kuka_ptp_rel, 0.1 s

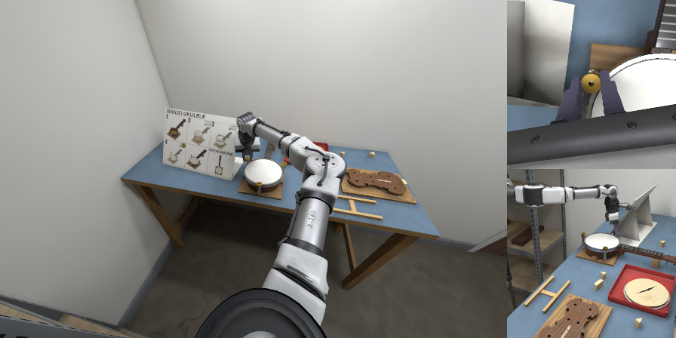R joints 28 96 -95 72 89 -76 35, 912 99 92, 24 4 -97, 18 -98 0, 23. Torso joints 665. Base. Camera 254 8 605, 75 7 -66, 9 -100 0

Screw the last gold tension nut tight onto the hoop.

GRIP(32.6)
